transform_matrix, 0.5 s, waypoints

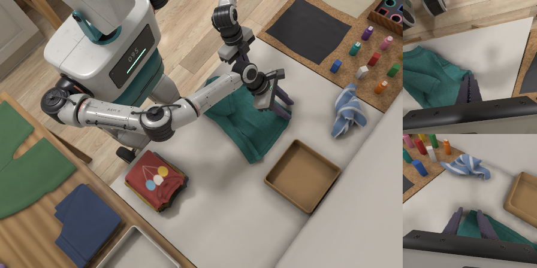R 615 176 19, 58 19 -79, 31 -95 -1, 44. L 425 230 29, 37 -5 -93, 20 98 2, 3. Base. Camera 692 -330 1065, -26 25 -93, 85 52 -10
right matrix: 0.751 0.306 0.585 0.615 0.236 -0.952 0.195 0.176 0.617 -0.008 -0.787 0.019; gripper: 0.044
left matrix: -0.908 0.196 0.370 0.425 0.191 0.980 -0.051 0.230 -0.373 0.024 -0.928 0.029; gripper: 0.003
base: 0.000 0.000 0.000

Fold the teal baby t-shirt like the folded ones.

right matrix: 0.753 0.307 0.583 0.618 0.237 -0.952 0.196 0.168 0.614 -0.009 -0.789 0.017; gripper: 0.009
left matrix: -0.908 0.196 0.370 0.425 0.190 0.980 -0.053 0.230 -0.373 0.022 -0.928 0.029; gripper: 0.002
